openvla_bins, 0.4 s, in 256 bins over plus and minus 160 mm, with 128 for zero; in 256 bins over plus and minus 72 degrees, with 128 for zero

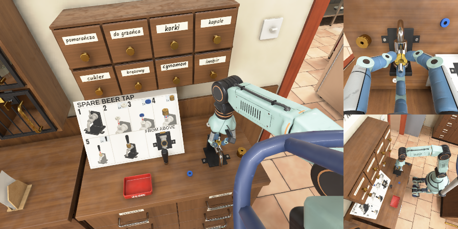R 185 104 765, 6 72 70, -93 -21 30, 20, tips 0 -17 147, 16 9 148, -16 9 147. Base. Camera 746, -6 -72 -69

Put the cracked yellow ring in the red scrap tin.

128 123 124 128 128 128 7 128 133 126 123 125 125 133 125 125 128 128 128
